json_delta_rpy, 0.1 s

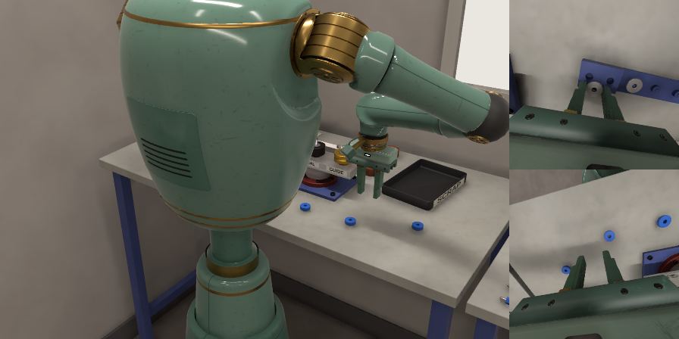R 297 -195 111, 0 0 -100, 0 100 0, 32. L 383 296 45, 0 0 -100, 0 100 0, 29. Base. Camera -816 -722 798, 70 55 -46, 61 -79 -3

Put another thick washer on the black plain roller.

{"left": {"position": {"x": 1.3, "y": -14.6, "z": 16.6}, "grip": 0.00}}
